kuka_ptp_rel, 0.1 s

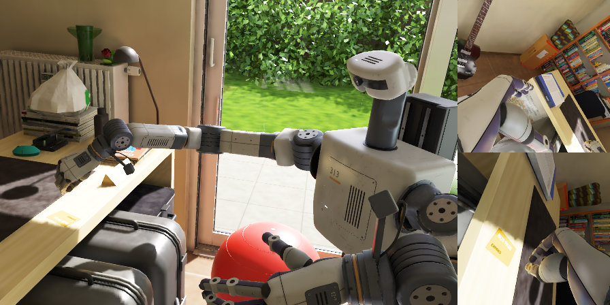R joints 73 61 -61 75 57 -56 -22, 697 -517 82, 25 -52 -82, 90 43 0, 0, tips 15 42 124, 16 59 125, 7 44 74, -10 40 66, -21 39 59. L joints 48 37 8 107 73 -85 84, 578 261 307, 25 -95 -18, -92 -29 25, 96, tips 15 12 123, 21 -106 124, 4 -106 125, -13 -107 122, -28 -104 102. Torso joints 512. Base. Camera 836 668 643, -46 -82 -35, -88 47 7

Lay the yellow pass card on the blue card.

R: PTP_REL {A1 -0.21, A2 -0.20, A3 -0.06, A4 -0.09, A5 -0.04, A6 0.29, A7 -0.06}
R: GRIP(23.5)
R: SET_thumb({thumb_x 0.0, thumb_y -10.1, thumb_z 0.0})
R: SET_index({index_x -0.4, index_y 7.7, index_z 0.0})
